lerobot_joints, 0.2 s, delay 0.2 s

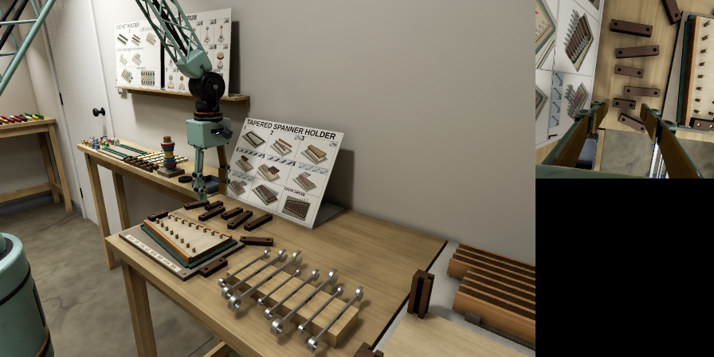R joints 10 30 119 0 31 -100, 659 -110 61, -1 0 -100, -100 -1 1, 78. Torso joints 86. Base. Camera 12 -930 481, 70 62 -34, 66 -75 -1
{"j1.pos": 9.8, "j2.pos": 30.3, "j3.pos": 119.3, "j4.pos": -0.4, "j5.pos": 31.1, "j6.pos": -100.1, "grip.pos": 44, "t1.pos": 85.9, "forward.pos": 0.0, "left.pos": 0.0, "turn_left.pos": 0.0}

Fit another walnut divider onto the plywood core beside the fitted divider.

{"j1.pos": 9.9, "j2.pos": 30.4, "j3.pos": 120.2, "j4.pos": -0.3, "j5.pos": 29.1, "j6.pos": -100.2, "grip.pos": 44, "t1.pos": 86.0, "forward.pos": 0.1, "left.pos": 0.1, "turn_left.pos": 0.0}
